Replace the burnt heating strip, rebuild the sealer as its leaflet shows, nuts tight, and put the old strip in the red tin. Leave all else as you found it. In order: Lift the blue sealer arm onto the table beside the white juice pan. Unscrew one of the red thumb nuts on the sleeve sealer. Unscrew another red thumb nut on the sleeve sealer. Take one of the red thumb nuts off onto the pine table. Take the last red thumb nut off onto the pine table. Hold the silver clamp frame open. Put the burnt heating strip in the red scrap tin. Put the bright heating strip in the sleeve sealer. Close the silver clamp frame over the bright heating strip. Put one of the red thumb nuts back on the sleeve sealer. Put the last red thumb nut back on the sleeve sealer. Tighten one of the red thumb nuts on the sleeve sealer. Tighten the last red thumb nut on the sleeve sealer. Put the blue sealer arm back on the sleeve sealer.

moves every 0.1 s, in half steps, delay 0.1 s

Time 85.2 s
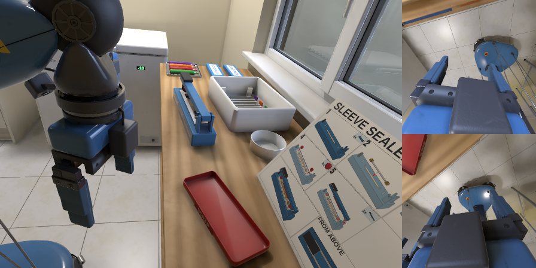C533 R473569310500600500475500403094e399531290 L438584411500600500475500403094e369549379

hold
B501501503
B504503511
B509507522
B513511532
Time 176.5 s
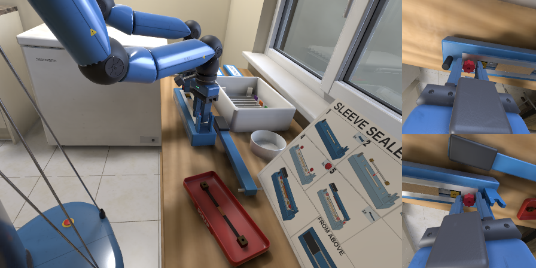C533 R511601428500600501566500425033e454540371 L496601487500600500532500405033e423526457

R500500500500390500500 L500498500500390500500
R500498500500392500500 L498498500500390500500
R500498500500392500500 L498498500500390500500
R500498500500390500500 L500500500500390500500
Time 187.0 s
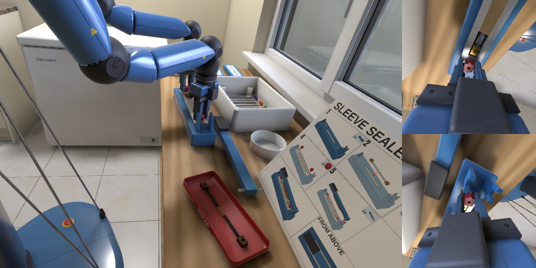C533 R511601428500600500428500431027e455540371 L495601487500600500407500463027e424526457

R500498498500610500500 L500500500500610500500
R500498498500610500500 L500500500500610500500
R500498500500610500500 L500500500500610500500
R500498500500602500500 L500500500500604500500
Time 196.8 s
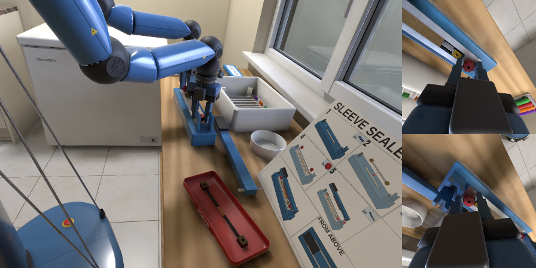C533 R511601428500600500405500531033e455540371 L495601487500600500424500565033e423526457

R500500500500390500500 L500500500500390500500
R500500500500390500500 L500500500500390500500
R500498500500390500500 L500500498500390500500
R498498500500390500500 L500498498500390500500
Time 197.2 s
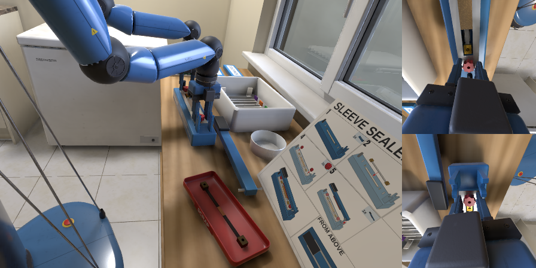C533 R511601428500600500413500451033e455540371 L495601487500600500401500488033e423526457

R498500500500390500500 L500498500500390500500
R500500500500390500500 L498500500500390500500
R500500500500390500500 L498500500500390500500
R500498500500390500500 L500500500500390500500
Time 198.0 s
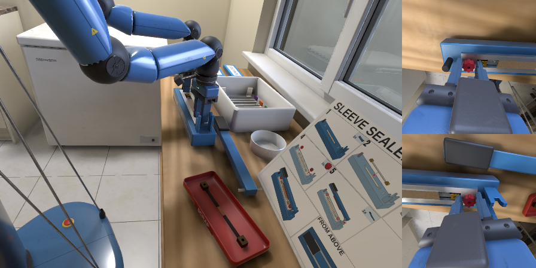C533 R511601428500600500558500418033e455540371 L495601487500600500522500402033e423526457

R500500500500390500500 L500500500500390500500
R498500500500390500500 L498500500500390500500
R500498500500390498500 L498498500500390500500
R500498500500390498500 L500498500500390500500
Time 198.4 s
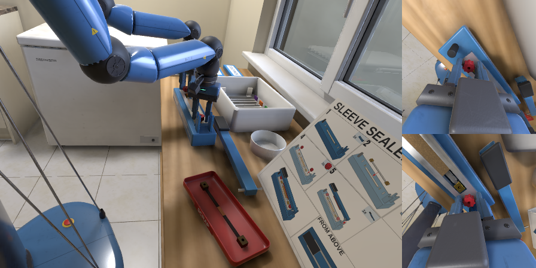C533 R511601428500600500599500488033e455540372 L495601487500600500587500451033e423526457

R498500500500390500500 L500498500500392500500
R498500500500390500500 L500500500500390500500
R500500498500390500500 L500500500500390500500
R500500498498390500500 L500500500500390500500
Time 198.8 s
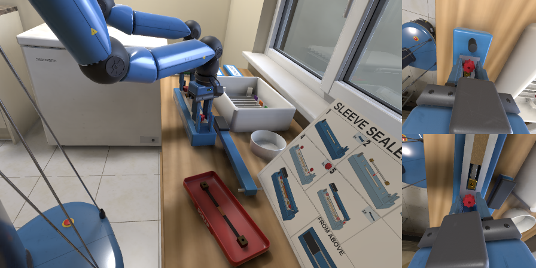C533 R511601428500600500575500566033e455540371 L495601487500600500595500532033e423526457

R500500500500390500500 L500500500500390500500
R500498500500392500500 L500498500500390500500
R500498500500416500500 L500498500500416500500
R500500500500460500500 L498500500500460500500
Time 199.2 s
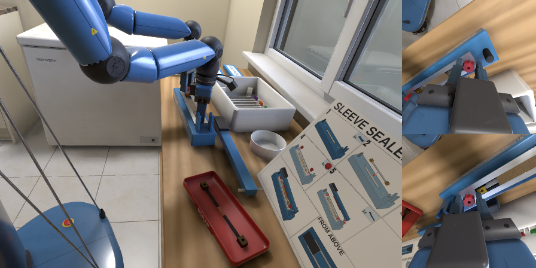C533 R511601428500600500502500600033e455540371 L496601487500600500540500592033e424525457

R500500500500490500500
hold
R498498500500500500467 L500498498500500498467
hold
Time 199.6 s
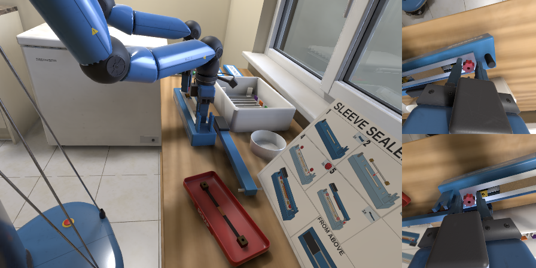C533 R511601428500600500484500599033e455540372 L495601487500600500523500597033e424526457

hold
R500500500
hold
hold
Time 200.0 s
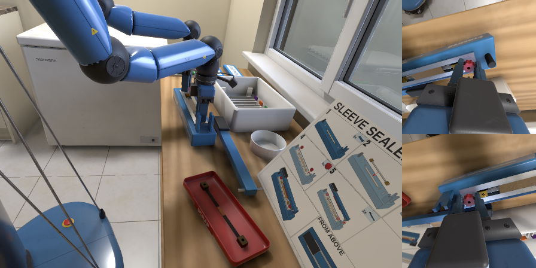C533 R511601428500600500484500599027e455540372 L495601487500600500523500597027e423526457

R500500500500524498500 L500500500500524500500
R500500500500568498500 L500500500500568500500
R500500500500598500500 L500500500500598500500
R500500500500606500500 L500500500500606500500
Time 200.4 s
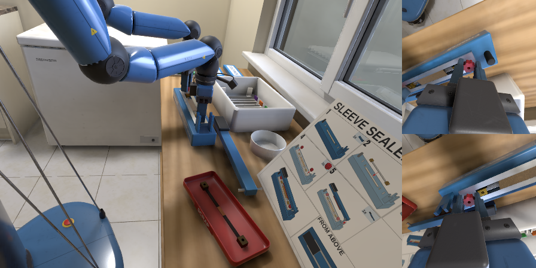C533 R511601428500600500508500600027e455540371 L495601487500600500545500589027e423526457

R500500500500606500500 L500500500500606500500
R500500500500606500500 L500500500500606500500
R500500500500606500500 L500500500502608500500
R500500500500608500500 L500500500502608500500
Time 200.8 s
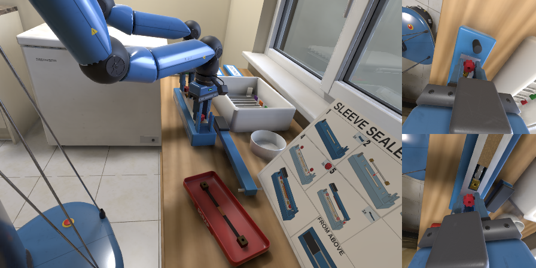C533 R511601428500600500577500563027e455540372 L495601487500600500596500529027e423526457

R500500500500608500500 L500500500500606500500
R500500500500606498500 L498500500500606500500
R500500500500606498500 L498500500500606500500
R500500500500608498500 L498500500500608500500
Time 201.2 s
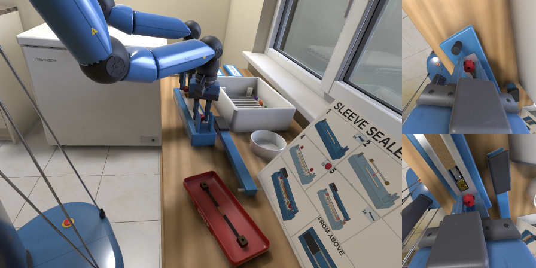C533 R511601428500600500599500488027e455540372 L496601487500600500587500451027e423526457

R500500500500608498500 L498500500500608500500
R500500500500606498500 L498500500500606500500
R500500500500606498500 L498500500500606500500
R500500500500608498500 L498500500500608500500
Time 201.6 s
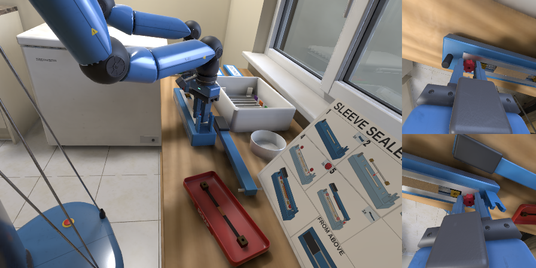C533 R511601428500600500559500419027e455540371 L496601487500600500524500403027e423526457

R500500500500608500500 L498500500500608500500
R500500500500606500500 L498500500500606500500
R500500500500606500500 L498500500500606500500
R500500500500606500500 L498500500500608500500
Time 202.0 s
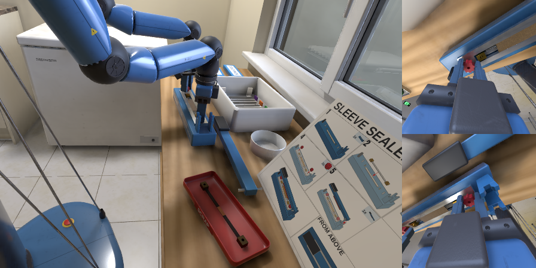C533 R511601428500600500482500402027e455540371 L496601487500600500446500416027e424526457

R500500500500608500500 L498500500500608500500
R500500500500608500500 L498500500500606500500
R500500500500606500500 L500500500500606500500
R500500500500608500500 L500500500500608500500
